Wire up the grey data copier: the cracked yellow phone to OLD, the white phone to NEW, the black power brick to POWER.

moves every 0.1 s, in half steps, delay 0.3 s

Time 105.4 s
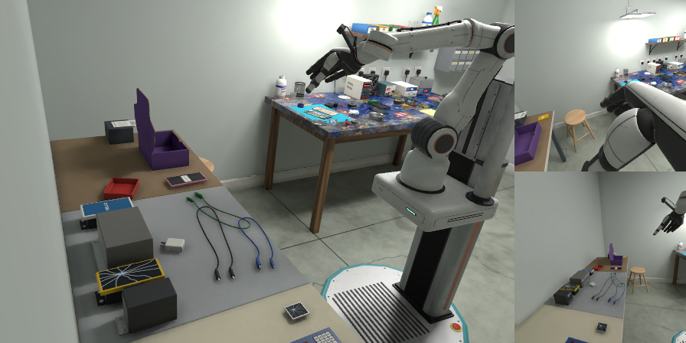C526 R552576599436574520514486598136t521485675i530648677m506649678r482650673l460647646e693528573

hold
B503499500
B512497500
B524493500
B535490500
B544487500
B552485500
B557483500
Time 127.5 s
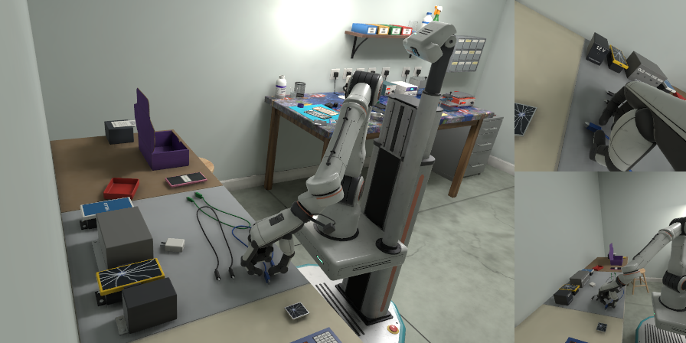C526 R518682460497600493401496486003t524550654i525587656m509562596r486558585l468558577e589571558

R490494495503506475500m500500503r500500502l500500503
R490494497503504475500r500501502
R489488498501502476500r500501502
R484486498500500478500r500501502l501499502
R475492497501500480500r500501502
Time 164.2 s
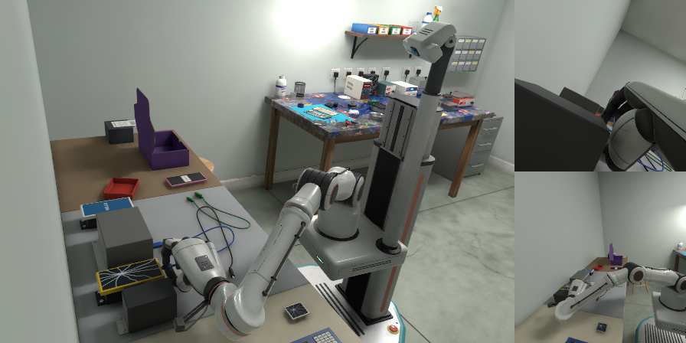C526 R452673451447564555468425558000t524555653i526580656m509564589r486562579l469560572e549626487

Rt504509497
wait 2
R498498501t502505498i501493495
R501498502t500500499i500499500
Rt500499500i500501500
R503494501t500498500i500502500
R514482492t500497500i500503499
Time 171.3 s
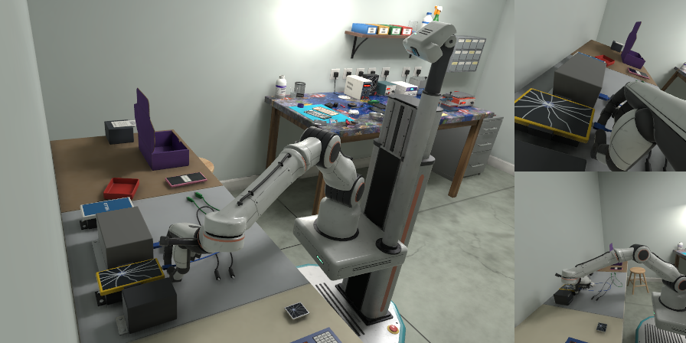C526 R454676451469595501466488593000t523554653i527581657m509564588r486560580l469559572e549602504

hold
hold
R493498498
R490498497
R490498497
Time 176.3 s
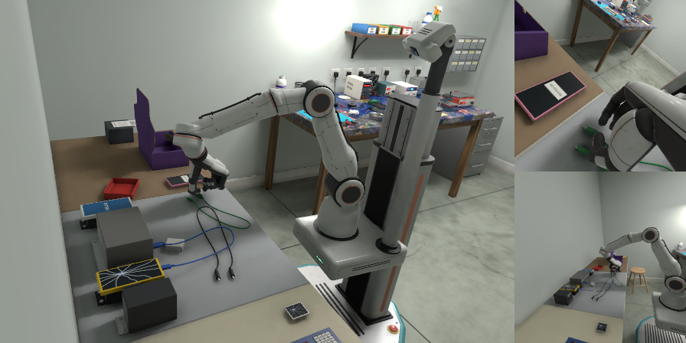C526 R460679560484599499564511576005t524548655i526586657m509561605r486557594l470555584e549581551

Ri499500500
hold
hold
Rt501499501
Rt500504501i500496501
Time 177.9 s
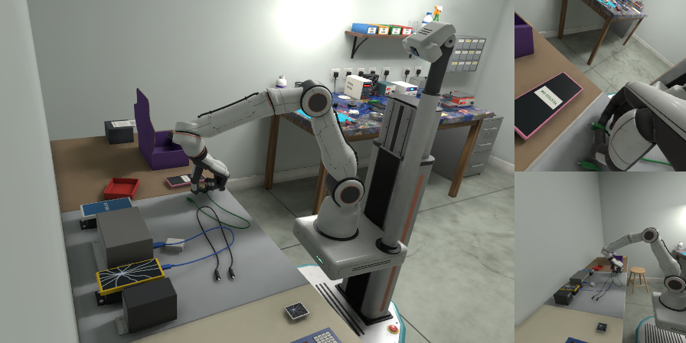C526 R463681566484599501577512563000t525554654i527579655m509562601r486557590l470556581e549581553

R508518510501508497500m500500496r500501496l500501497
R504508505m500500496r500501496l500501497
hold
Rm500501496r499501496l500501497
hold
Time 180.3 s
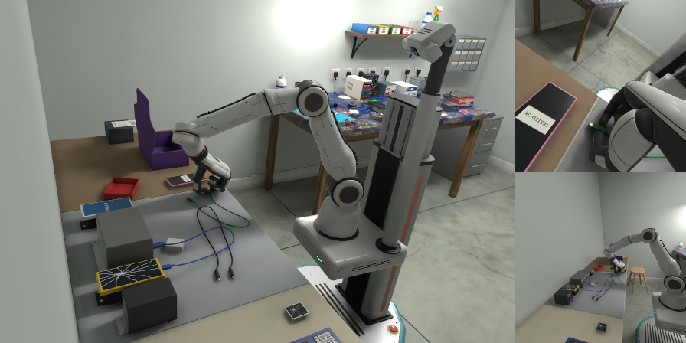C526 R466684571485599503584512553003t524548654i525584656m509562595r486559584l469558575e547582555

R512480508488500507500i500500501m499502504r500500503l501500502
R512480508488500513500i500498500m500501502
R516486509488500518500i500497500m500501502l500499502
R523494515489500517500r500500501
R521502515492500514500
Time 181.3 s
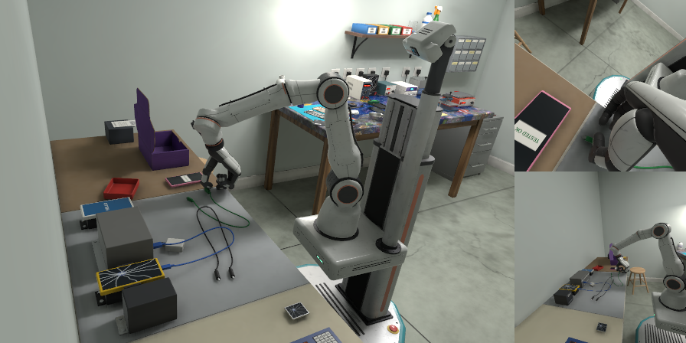C526 R471681574469595490581532550005t524547654i525587657m509561605r486557594l469556584e563575559

R484504487501500497500
R485506489502500495500t500499501
R486506491504500494500
R488504492504500494500
R490504491502500495500
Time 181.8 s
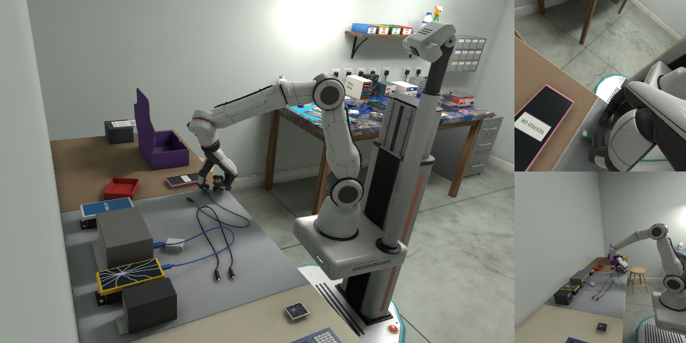C526 R467681571471595490581530550005t524547655i525587657m509561605r486557594l470556584e559576558

R490504491502498495500
R491504493506498493500t501499500
R491506493507500491500
R492508495509500486500
R494508496513500478500
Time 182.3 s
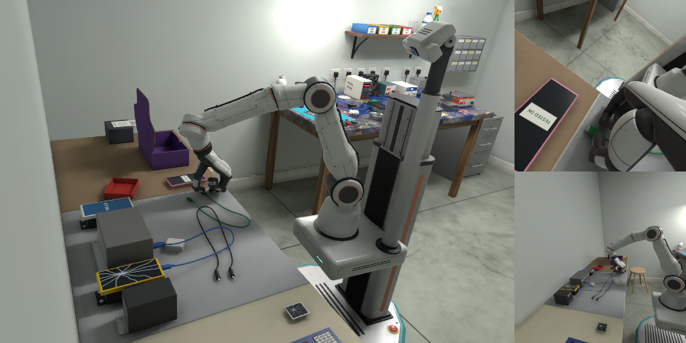C526 R464682569476597493582524551005t524548654i525587657m509561605r486557594l470556584e552579557

R497510499513500478500t500498502
R500510500511500483500
R500504500t500501500
hold
R502502499500500500500t500501500
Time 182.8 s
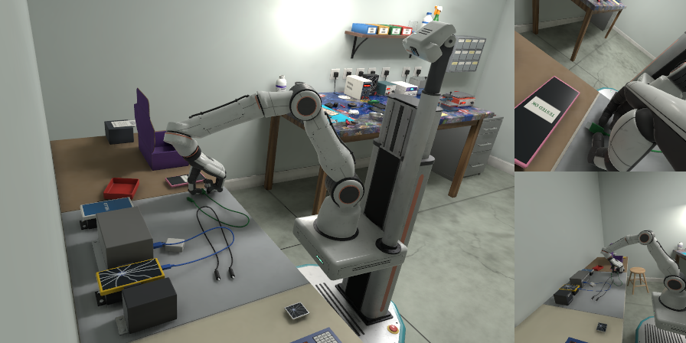C526 R463684568493600503585504553006t525546655i525586656m509561605r486557594l470556584e539587553

hold
hold
Rt500505500i501496501
hold
Ri500495501
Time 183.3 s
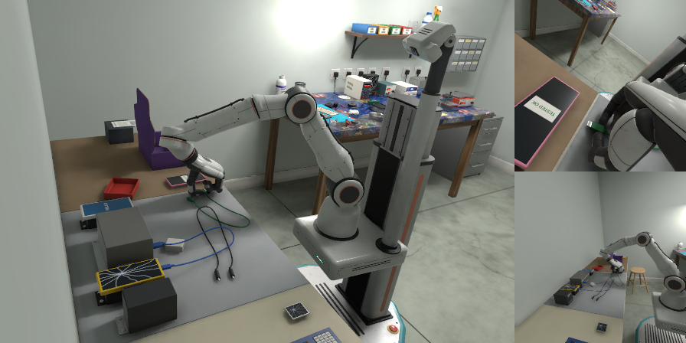C526 R463684568495600505585502553005t525547655i525586656m509561605r486557594l470556584e538587553

Rt500502498i500497498r500500499
Rt501509495i501491495m500500496r500500496l500500497
Rt502515492i503486492m500499495l501500496
Rt502516492i503485492m500500495r500500496
Rt502517492i503485493m500500495r500500496l501501496
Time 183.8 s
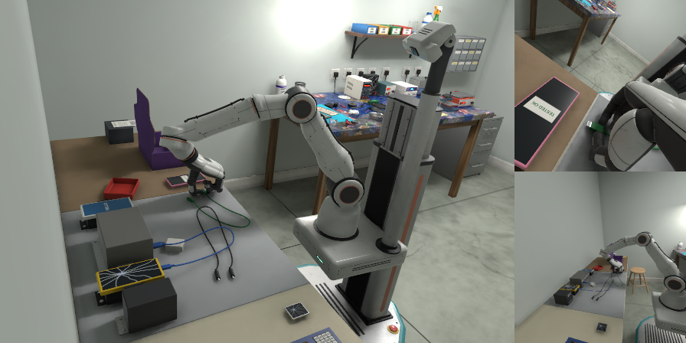C526 R463684568495600505585502553002t525549655i525584656m509561605r486557593l470556584e538587553

R503496501m500500495r500500496
R503494501t502516493m500500496r500501496l501501497
R502490499m500500496r500501496l500501497
R500488500m500500496r499501496l500501497
R500488500
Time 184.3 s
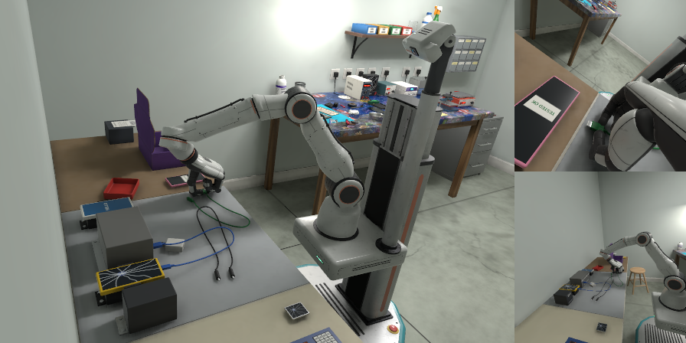C526 R463684568495600505585502553000t525551654i526583655m509561596r486557587l470557578e538587553

R503486501m500501497r499501497l500501497
R503488501
hold
Rt502516492m500502499r500502499l500501499
hold
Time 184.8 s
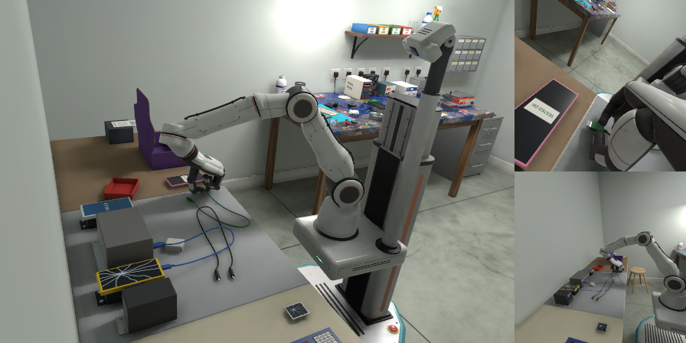C526 R463681568495600505585502553000t525551654i526583655m509562591r486558581l469559574e539587553

hold
R502470499r500502499
R500442496500496500500
R495430481500488500500
R489440466502478499500
R485462455503470501500
R484486448503466501500
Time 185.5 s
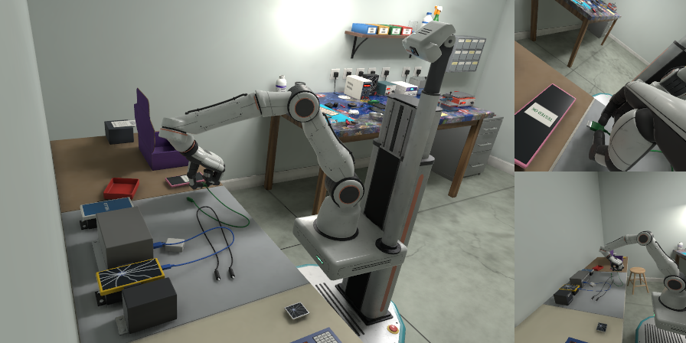C526 R463675568494600505584502554001t525551654i526583655m509564589r486561579l469560572e541585553

R483498444503464501500
R481500445503462501500
R481500445501462502500
R481498445501462502500
R483498444501464504500
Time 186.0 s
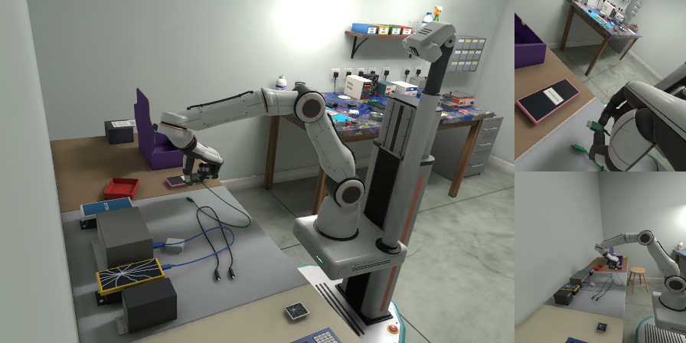C526 R458666555493600505566501575001t525551654i526583655m509564589r486561579l469560572e543584548

R483498444500464504500
R482498447499464503500
R480498450501464502500
R481498445500462504500
R482498447500462504500
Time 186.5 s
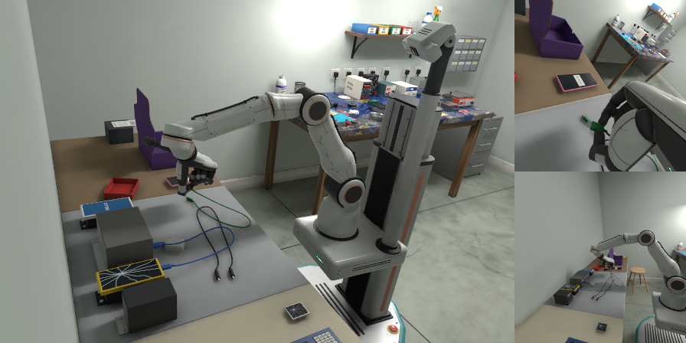C526 R452666538490599504532500595001t525551654i526583655m509564589r486561579l469560572e546584541

R482496449500464504500
R480498448499464503500
R480498448499464503500
R480498448498462505500
R482498447498462505500
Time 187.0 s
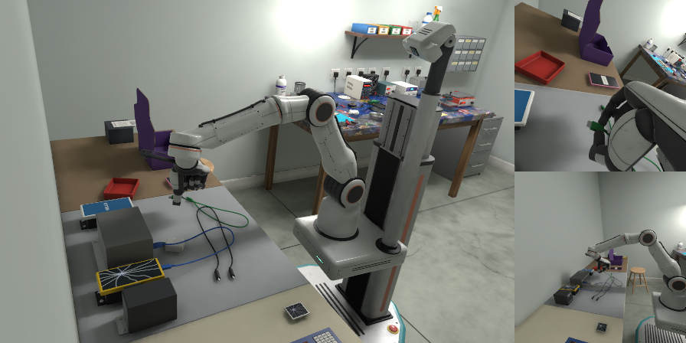C526 R446666525488599501501499600001t525551654i526583655m509564589r486561579l469560572e549584537

R480500448497464503500
R471514453499472503500
R463528461499482503500
R466536473
R473530485
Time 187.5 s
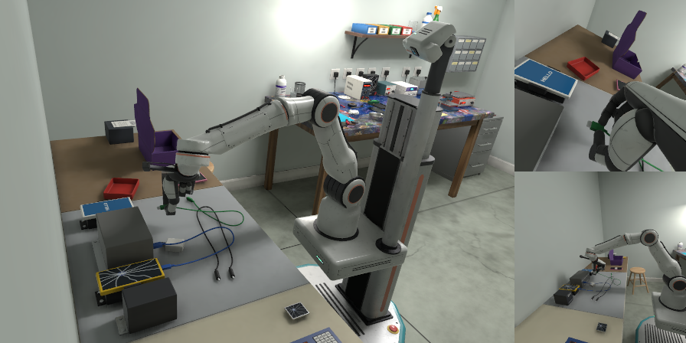C526 R440667509487599497466499594001t525551654i526583655m509564589r486561579l469560572e551583535

R485514495
R496502501499498503500
hold
R501498502498500501500
hold
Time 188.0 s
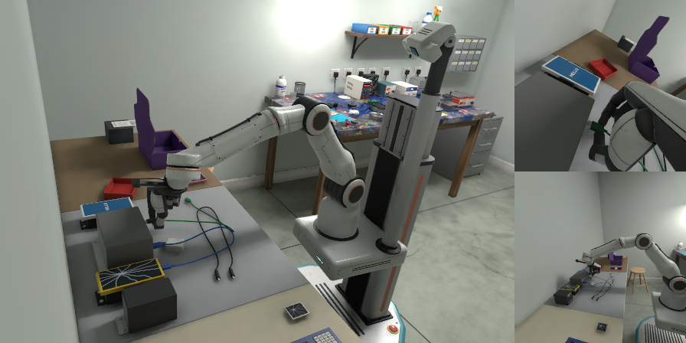C526 R432674502487599496459498591001t525551654i526583655m509564589r486561579l469560572e544588530

hold
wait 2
R501498504
Rt503516493
hold
hold
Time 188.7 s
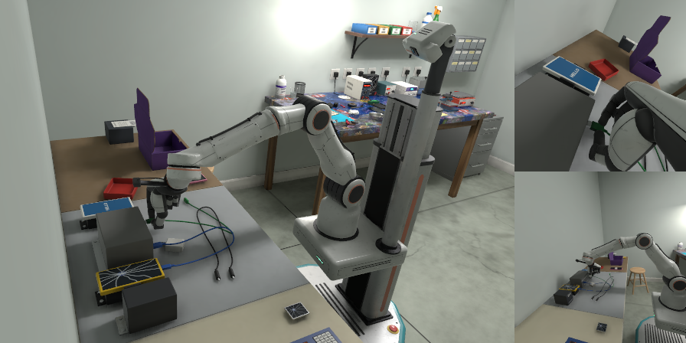C526 R432674502486599495458499591001t525551654i526583655m509564589r486561579l469560572e545588531

R501498502503502503500
R500498500507502506500
R499500498508500505500
R500500500508502505500
R500500500509502507500
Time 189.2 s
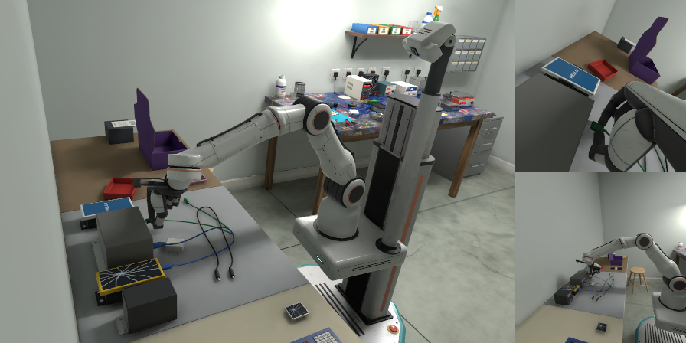C526 R432674502484599497459496591001t525551654i526583656m509564589r486561579l469560572e545588531

R500500500509502507500
R500500500508502505500
R497498499508500505500
R495500498506500504500
R494500496
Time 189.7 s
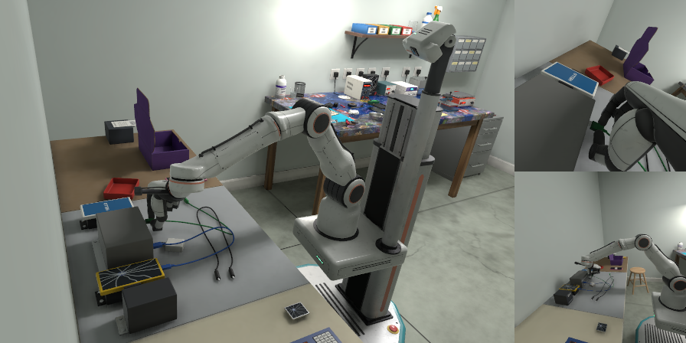C526 R431674502479597506461486591001t525551654i526583656m509564589r486561579l469560572e544590527

R492498497
R492498497
R493498498
hold
hold
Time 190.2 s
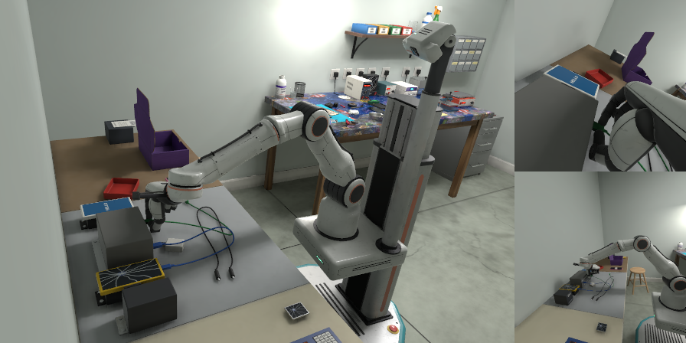C526 R430674502477597509461483591001t525551654i526583656m509564589r486561579l469560572e543591526

hold
R492498497
R490498495
R486498492
R484498493
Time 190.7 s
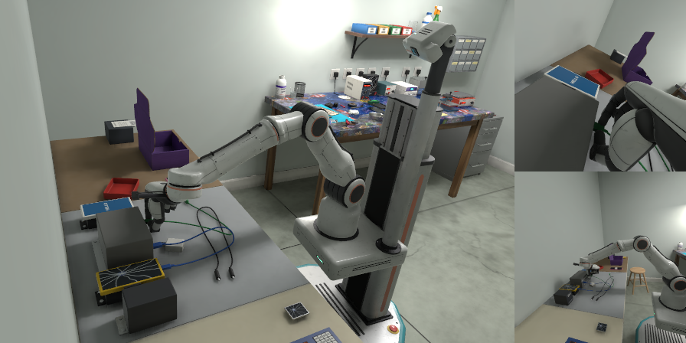C526 R429674502477597509462483591001t524551654i526583656m509564589r486561579l469560572e543591526

R487498494
Rt504515493
hold
hold
R499498498t502508497i501492496
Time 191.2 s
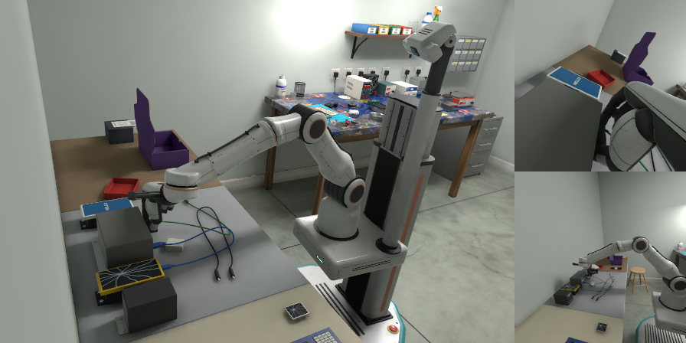C526 R427674501477597509462483591001t522552653i526583656m509564589r486561579l469560572e541593525

R503498501t501500500i500499500
Rt500499500i500501500
R503496501t500498500i500501500
R509476501t500498500i500501500
R519452504
R530434523494504502500m500500501r500500501l500500501
R539436545490508502500t501498500m500499507r500500504l500500504
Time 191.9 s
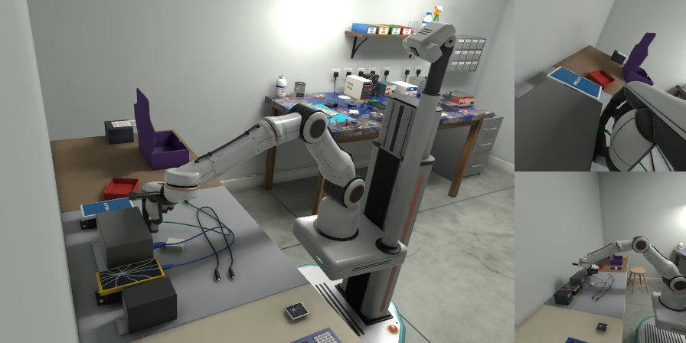C526 R428674501477597509461483591004t522549654i526586657m509564589r486561579l469560572e542592525

R548450567486512503500t502498501i500501500m500497510r500497508l501497507
R556468583482514503500m500498511r500498505l501496508
R561486590481516505500i499501500m500500508r500497508l501497506
R563494591481516505500m500501505r500498506l500500502
R563498589482518505500m499500503r500498505l501500503
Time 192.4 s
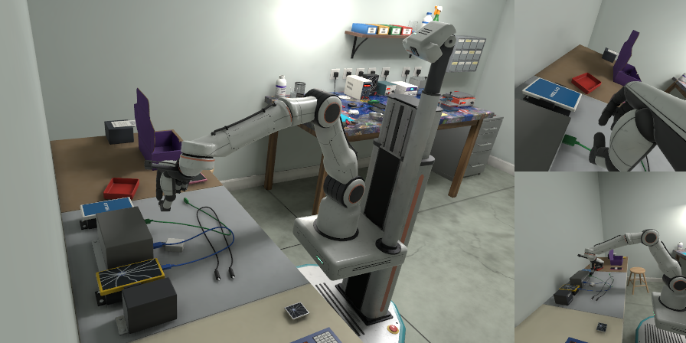C526 R438659511474597502468489594005t523547654i526586657m509561598r486559586l469558578e552583534

R563498589482518505500r500500503
R562502588485518506500
R558508583486518503500
R544532564490514495500
R528554545495508487500l500499501
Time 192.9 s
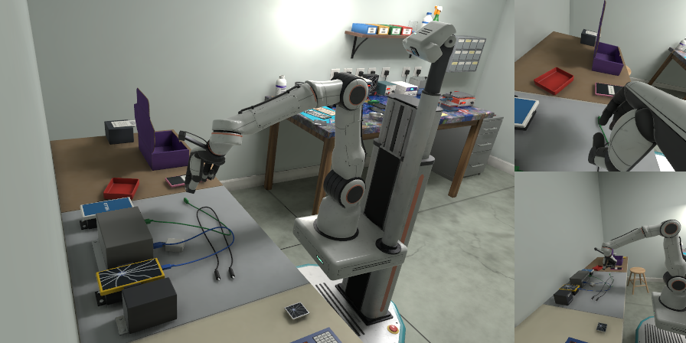C526 R454658535467594488482506598006t524546655i525587657m509561605r486557593l470556584e574572551

R513558523500502483500
R505544507502500484500
R501522502
R500506500
hold
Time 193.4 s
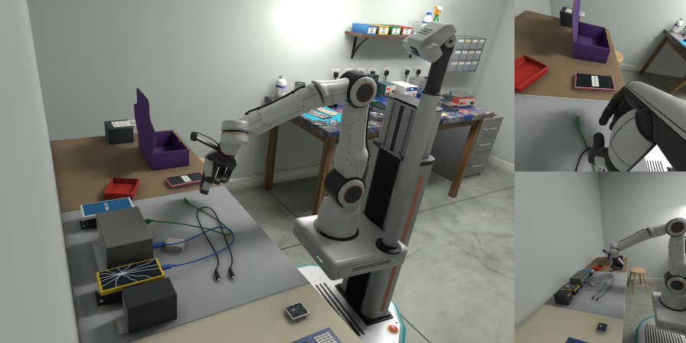C526 R463670547473595484491514599006t524546655i525587657m509561605r486557594l470555585e582571556

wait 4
R500500500
hold
Ri501500500
hold
hold
